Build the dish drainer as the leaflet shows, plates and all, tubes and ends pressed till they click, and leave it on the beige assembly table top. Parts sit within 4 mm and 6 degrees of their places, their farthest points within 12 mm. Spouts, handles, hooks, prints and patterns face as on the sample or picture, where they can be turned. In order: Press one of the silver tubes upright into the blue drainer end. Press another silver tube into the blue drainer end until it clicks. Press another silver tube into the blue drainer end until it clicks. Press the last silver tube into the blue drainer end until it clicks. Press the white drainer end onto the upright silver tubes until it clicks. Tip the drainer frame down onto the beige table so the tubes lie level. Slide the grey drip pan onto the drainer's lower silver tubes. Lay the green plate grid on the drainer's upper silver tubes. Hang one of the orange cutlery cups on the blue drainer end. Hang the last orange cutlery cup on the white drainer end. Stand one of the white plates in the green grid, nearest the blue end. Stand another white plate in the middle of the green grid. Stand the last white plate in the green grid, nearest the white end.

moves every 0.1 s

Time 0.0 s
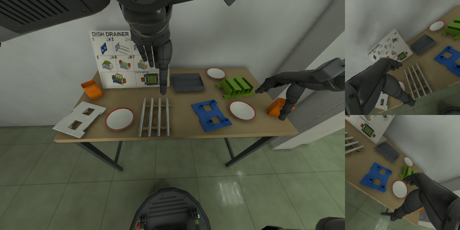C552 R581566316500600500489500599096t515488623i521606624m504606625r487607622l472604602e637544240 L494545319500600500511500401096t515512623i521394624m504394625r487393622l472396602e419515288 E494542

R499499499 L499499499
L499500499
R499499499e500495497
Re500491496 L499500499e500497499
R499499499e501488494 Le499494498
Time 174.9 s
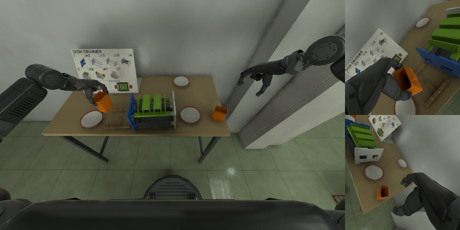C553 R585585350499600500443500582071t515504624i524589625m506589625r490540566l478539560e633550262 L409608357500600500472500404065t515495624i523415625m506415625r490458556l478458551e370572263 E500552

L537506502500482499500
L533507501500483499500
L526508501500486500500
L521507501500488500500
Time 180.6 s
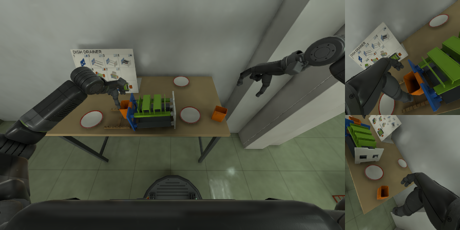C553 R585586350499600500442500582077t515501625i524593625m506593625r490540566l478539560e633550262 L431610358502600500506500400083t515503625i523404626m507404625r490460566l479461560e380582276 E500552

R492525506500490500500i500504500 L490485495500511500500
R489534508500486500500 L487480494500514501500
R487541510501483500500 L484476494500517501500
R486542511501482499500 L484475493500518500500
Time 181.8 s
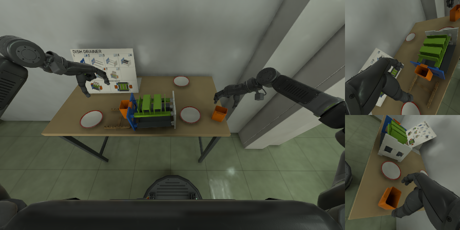C553 R574622359500600500409500542086t515496624i524597625m506597625r490540566l478539560e623563280 L416586351500600500447500415083t515503625i523404626m507404625r490460566l479461560e371568268 E500552

R500501500 L496493497500504500500
L497496498500503500500
R500499499 L499498498
hold
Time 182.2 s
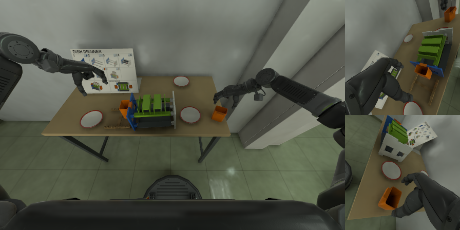C553 R574623359500600500409500542086t515496624i524597625m506597625r490540566l478539560e623564280 L414584351500600500443500418083t515503625i523404626m507404625r490460566l479461560e371567268 E500552

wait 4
R500498499
hold
hold
hold
R500507499500499500500
R500516499
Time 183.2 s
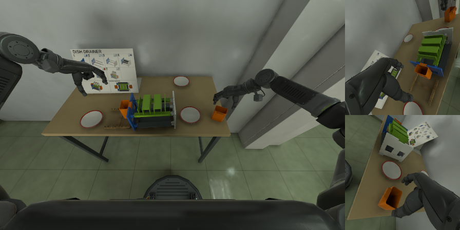C553 R574625359500600500409500541086t515496624i524597625m506597625r490540566l478539560e623564280 L414584351500600500443500418083t515503625i523404626m507404625r490460566l479461560e371567268 E500552

R500523499
R499523499
R499520499
R500516499
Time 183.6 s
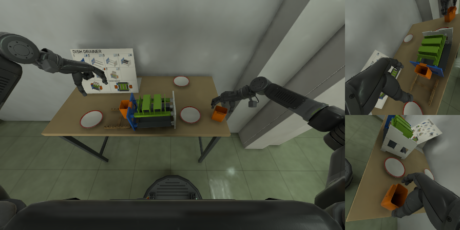C553 R573634359500600500409500541086t515496624i524597625m506597625r490540566l478539560e621568281 L414584351500600500443500418083t515503625i523404626m507404625r490460566l479461560e371567267 E500552

R501512499
R500510499
R500506499
hold
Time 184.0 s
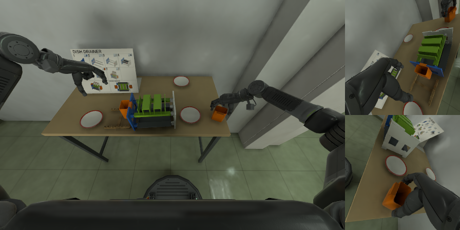C553 R573638359500600500409500541086t515496624i524597625m506597625r490540566l478539560e620570281 L414584351500600500443500418083t515503625i523404626m507404625r490460566l479461560e371567267 E500552

hold
R500499499
hold
Rt500505500i500494500m500495500
hold
Rt500504500i500494500m500495500
Rt500504500i500494500m500495500
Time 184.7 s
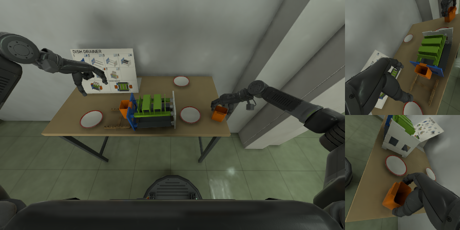C553 R573638359500600500409500541076t515501625i523591625m506592625r490540566l478539560e620570281 L414584351500600500443500418083t515503625i523404626m507404625r490460566l479461560e371567268 E500552

Rt500504500i500494500m500495500
Rt500504500i500494500m500495500
Rt500504500i500494500m500495500
Rt500499500i500499500m500495500
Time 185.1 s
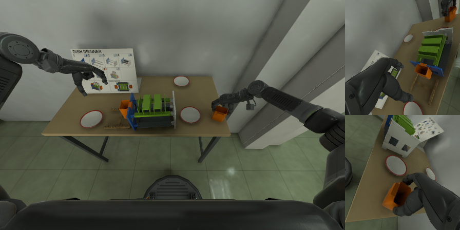C553 R573638359500600500409500541067t515503624i524585625m506586625r490540566l478539560e620570281 L414584351500600500443500418083t515503625i523404626m507404625r490460566l479461560e371567267 E500552

Rm500499500
Rt500506500i500497500m500499500
Rt501514500i500494500m500497499r500500497l501500498
Rt501517500i500492500m500494499
R500495499r500500497l501500497
R500488499t501516500i499491500m500492500r500500497
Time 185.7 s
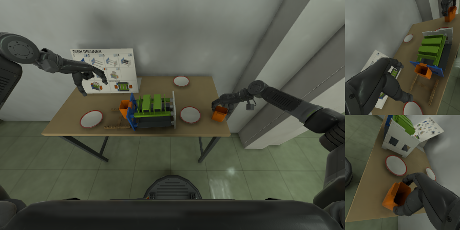C553 R573638359500600500409500541066t515505624i524585625m506586625r490540563l479539558e620570281 L414584351500600500443500418083t515503625i523404626m507404625r490460566l479461560e371567267 E500552

R499479499r500500497l501500498e504488499
R497473499500502500500m500492499r500500497l500500498
R490474500500505500500
R482481500500509500500r500500497l500500498
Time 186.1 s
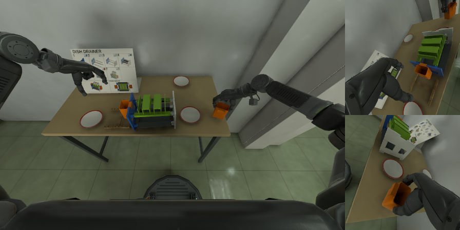C553 R572628359500600500410500544065t515505625i524585625m506585625r490540560l479539555e622566281 L414584351500600500443500418083t515503625i523404626m507404625r490460566l479461560e371567267 E500552

R474487500500514500500
R468490501500517500500m500493499r500501498l500501498
R465489501501519500500
R463490501501519500500
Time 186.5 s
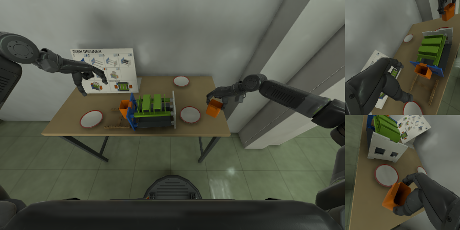C553 R559624360500600500422500562065t515505625i524585625m506585625r491541557l479540552e621563283 L414584351500600500443500418083t515503625i523404626m507404625r490460566l479461560e371567268 E500552

R463489501500520500500r499501499l500501499
R463489501500520501500e487493517
R464489501500520501500
R464490501500520500500r500502499l500501499
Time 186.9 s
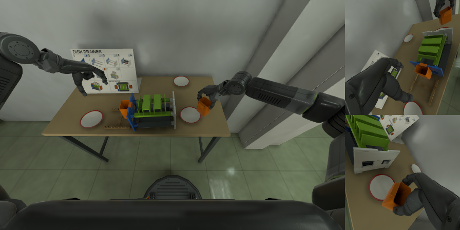C553 R545621361500600501442500581065t515505625i524585625m506585625r490541557l478541552e617561289 L414585351500600500443500418083t515503625i523404626m507404625r490460566l479461560e371567268 E500552

R463490500500520500500 L501499499
R464489501500520500500
R465490501500520501500
R465490501500519500500e468500525
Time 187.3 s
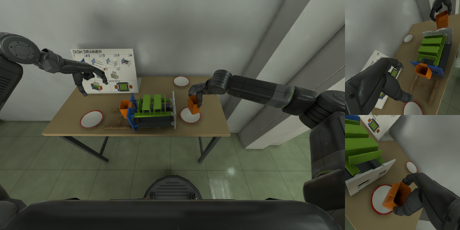C553 R530617362500600500467500594065t515505625i524585625m506585625r490543556l478542551e606562298 L415585351500600500443500418083t515503625i523404626m507404625r490460566l479461560e371568268 E500552

R469491500500517500500e469498522
R474491501501515500500e472498518
R480494500500512500500e476500514
R486495499500508500500e482500510
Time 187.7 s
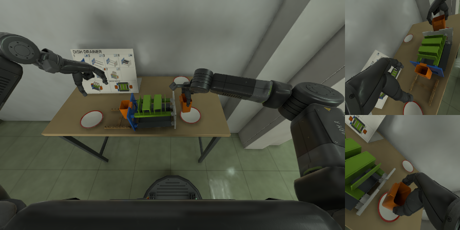C553 R518614362500600500487500599065t515505625i524585625m506585625r490543556l478542551e595562306 L415585351500600500443500418083t515503625i523404626m507404625r490460566l479461560e371567267 E500552

R491496499500505500500e487499507
R494496500500504500500
hold
R499499499
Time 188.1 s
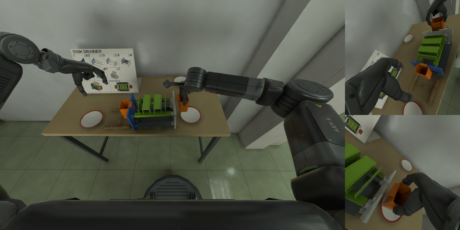C553 R515613362501600500494500600065t515505625i524585625m506585625r490543556l478542551e591561308 L415585351500600500443500418083t515503625i523404626m507404625r490460566l479461560e371567268 E500552

hold
hold
hold
R497502500
R492505500501501501500
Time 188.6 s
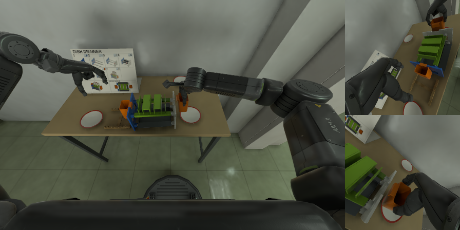C553 R515614362501600500493500600065t515505625i524585625m506585625r490543556l478542551e590561308 L415584351500600500443500418083t515503625i523404626m507404625r490460566l479461560e371567268 E500552

R489506500
R491505500
R493505499
R495505499
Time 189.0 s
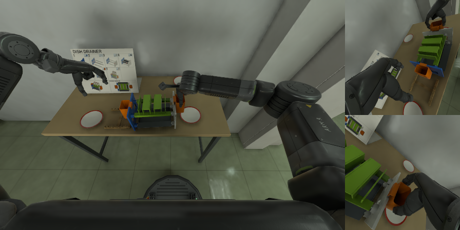C553 R510617363500600501494499600065t515505625i524585625m506585625r490543556l478542551e587564310 L415585351500600500443500418083t515503625i523404626m507404625r490460566l479461560e371567267 E500552

R498506499
R499508499
R500510499500500500500
R501510499
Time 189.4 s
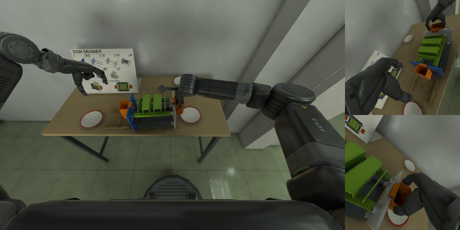C553 R510620363500600501494499600065t515504625i524585625m506585625r490543556l478542551e586566310 L415584351500600500443500418083t515503625i523404626m507404625r490460566l479461560e371567268 E500552

R501509499
R501507499
R501504499
hold
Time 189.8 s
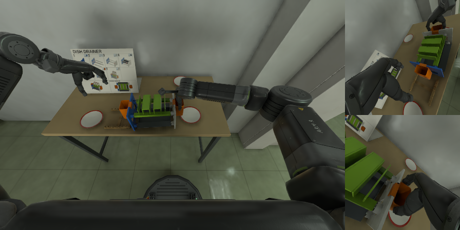C553 R510624363500600501494499600065t515504625i524585625m506585625r490543556l478542551e586568309 L415585351500600500443500418083t515503625i523404626m507404625r490460566l479461560e371567267 E500552

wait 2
Rt501508500i500496500m500497499
Rt500499500i500499500m500499500
R501499499i500501500m500501500
Rt500499500i500502500m500502500
Rt500499500i500503500m500503500
Rt500498500i500503500m500503500
Rt500493500i500509500m500509500r500498504l501498502
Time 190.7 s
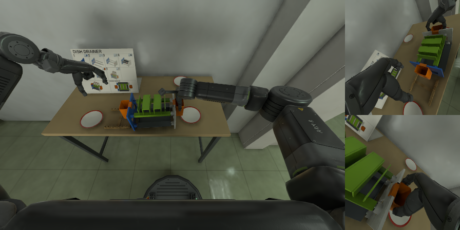C553 R510624363500600501494499600072t514501624i524588626m506588625r490543556l478542551e586568309 L415585351500600500443500418083t515503625i523404626m507404625r490460566l479461560e371567268 E500552

Rt500495500l500499503
Rt500498500i500506500r500498507l501498506
Rl500499504
Rr500500504
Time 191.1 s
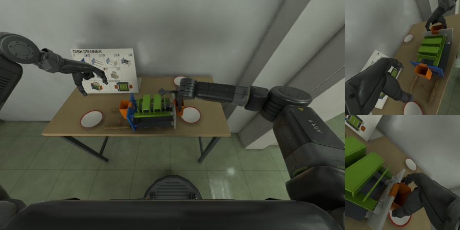C553 R510624363500600501494499600084t514497624i524596626m506596625r490540563l478540556e586568309 L415585351500600500443500418083t515503625i523404626m507404625r490460566l479461560e371567268 E500552

Rr500500502l500500502
Rt501500500r500500502
hold
R502495499r500500501l501500501
R503488499
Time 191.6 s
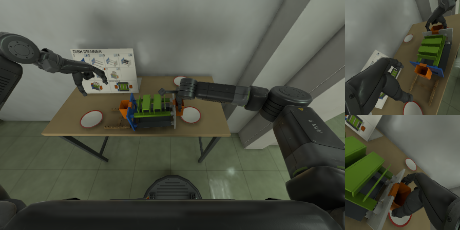C553 R510623363500600501494499600084t515497624i524596626m506596625r490541565l478540558e586567309 L415585351500600500443500418083t515503625i523404626m507404625r490460566l479461560e371567268 E500552

R503480499e502487502
R504473499l500499501
R504472499
R503475499
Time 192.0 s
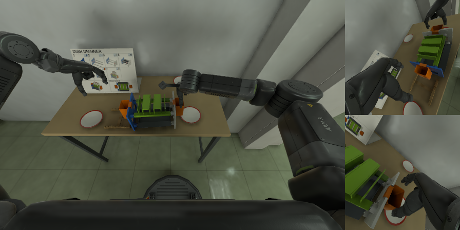C553 R511614363500600501495499600084t515497624i524596626m506596625r490541566l479539559e588562310 L415584351500600500443500418083t515503625i523404626m507404625r490460566l479461560e371567268 E500552

R502483499
hold
hold
hold
R501499499
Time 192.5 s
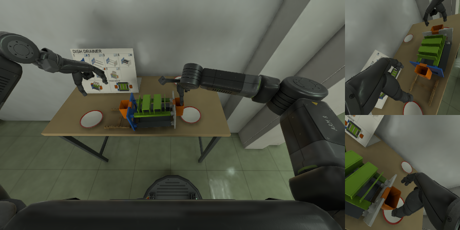C553 R511610363500600501494499600084t515497624i524596626m506596625r490541566l479539560e588560310 L415584351500600500443500418083t515503625i523404626m507404625r490460566l479461560e371567268 E500552

R502498500t500503500i500498500m500497500
R505493503498501500500t500508500i500492500m500492500
R510489508496501500500t500512500i500489500m500488500
R516488515494502500500t500511500i500489500m500488500
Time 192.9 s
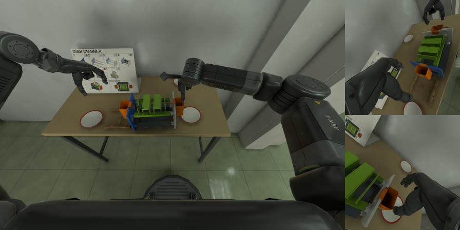C553 R514607365500600497495503600065t515507625i524587626m506586625r490541566l479539560e588559310 L415584351500600500443500418083t515503625i523404626m507404625r490460566l479461560e371567268 E500552

R522492521492502500500t500511500i500489500m500488500
R526506524491502500500t500510500i500489500m500488500
R526521524491502500500t500510500i500488500m500488500
R522536520492502500500t500509500i500487500m500488500e494512501
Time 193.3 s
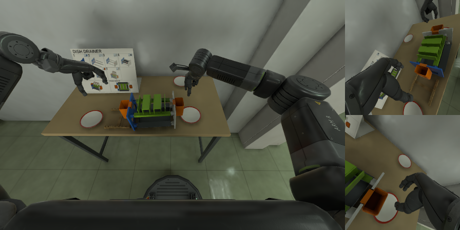C553 R523612374500599484499516599038t515519625i524573626m506571625r490541566l479539560e588559310 L415584351500600500443500418083t515503625i523404626m507404625r490460566l479461560e371567268 E500552

R518543517494502500500t500510500i500492500m500495500
R514546513495501499500t500510500i500493500m500495500
R511544509496501499500t500503499i500496499m500497499
R508537506497501500500t500501500i500498500m500498500
